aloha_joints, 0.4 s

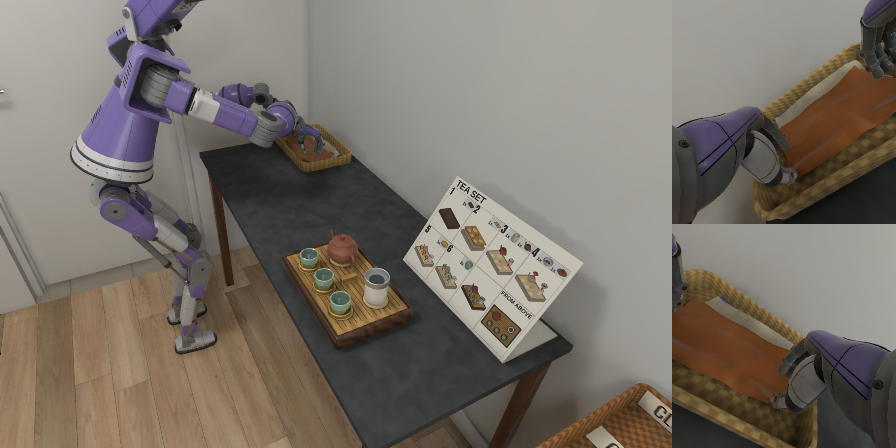R joints 86 18 -84 78 26 -65 72, 608 -10 817, 5 0 -100, 100 -1 5, 30, tips 15 24 124, 21 69 125, 4 70 125, -13 70 122. L joints 53 27 -30 91 17 -67 29, 592 187 814, 5 0 -100, -100 0 -5, 30, tips 15 -24 125, 21 -69 126, 4 -69 125, -12 -70 121. Torso joints 441. Base. Camera -65 -1518 1636, 38 72 -59, 89 -45 3
[0.917, 0.464, -0.520, 1.586, 0.302, -1.173, 0.510, 0.31, 0.015, -0.024, 0.125, 0.021, -0.069, 0.126, 0.004, -0.069, 0.125, -0.012, -0.070, 0.121, 1.506, 0.306, -1.460, 1.356, 0.454, -1.137, 1.261, 0.32, 0.015, 0.024, 0.124, 0.021, 0.069, 0.125, 0.004, 0.070, 0.125, -0.013, 0.070, 0.122, 0.441, 0.000, 0.000, 0.000]

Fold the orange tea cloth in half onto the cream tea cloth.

[0.910, 0.451, -0.526, 1.573, 0.294, -1.162, 0.515, 0.29, 0.015, -0.025, 0.125, 0.021, -0.068, 0.126, 0.004, -0.068, 0.125, -0.012, -0.069, 0.121, 1.491, 0.324, -1.465, 1.378, 0.443, -1.142, 1.268, 0.16, 0.016, 0.041, 0.120, 0.021, 0.060, 0.123, 0.004, 0.065, 0.124, -0.013, 0.067, 0.122, 0.441, 0.000, 0.000, 0.000]
